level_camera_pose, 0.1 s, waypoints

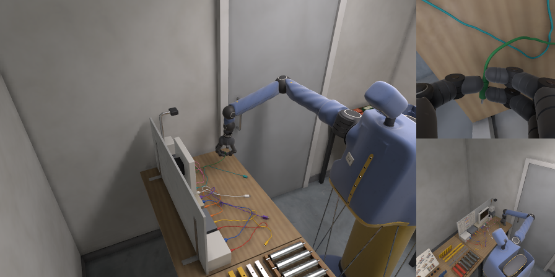R 81 1289 1695, -10 99 10, -99 -11 5, 2, tips 0 -15 158, 15 8 159, -15 10 160. Base. Camera 1389, -2 56 83, 100 3 0
R520822674490599510401489505002t500500500i500500500m500500500 B500500500

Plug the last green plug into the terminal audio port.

R514820667484599504406487468000t500516490i500487493m500485492
